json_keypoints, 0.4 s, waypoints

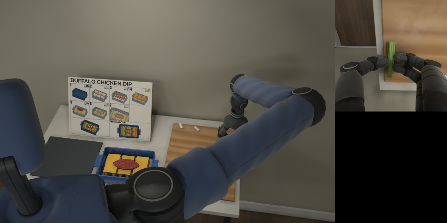R 658 -764 34, 0 0 -100, 47 88 0, 10, tips 0 -17 158, 15 15 159, -15 15 160. Camera -334 -163 1332, 69 -19 -70, -28 -96 -2
{"arm": {"points": [658.1, -763.9, 153.7, 651.2, -776.9, 33.7, 665.2, -750.9, 33.7], "thumb": [0.0, -17.2, 157.8], "index": [15.2, 14.9, 159.4], "middle": [-15.2, 14.7, 159.5]}}

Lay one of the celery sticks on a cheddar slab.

{"arm": {"points": [661.3, -692.6, 201.1, 657.0, -701.4, 81.1, 666.4, -683.7, 81.1], "thumb": [0.0, -12.7, 155.7], "index": [15.2, 10.2, 157.4], "middle": [-15.2, 9.8, 157.6]}}
